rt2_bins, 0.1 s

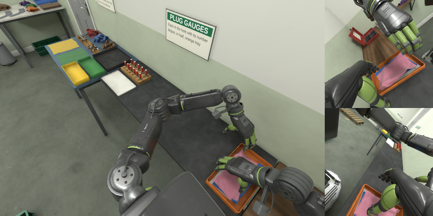R 349 24 177, -1 0 -100, 0 100 0, 90, tips 15 -5 125, 21 99 126, 4 99 125, -13 100 122, -27 97 106. L 508 103 179, 1 -1 -100, 1 100 -1, 90, tips 15 6 124, 21 -99 125, 4 -99 125, -13 -99 121, -28 -100 105. Base. Camera 47 41 794, 41 51 -75, 77 -64 -1

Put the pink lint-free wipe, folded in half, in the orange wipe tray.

0 121 120 132 128 128 128 17 128 128 128 128 128 128 128 128 128 128 128 128 128 128 128 118 133 131 128 128 128 17 128 128 128 128 128 128 128 128 128 128 128 128 128 128 128 128 128 128
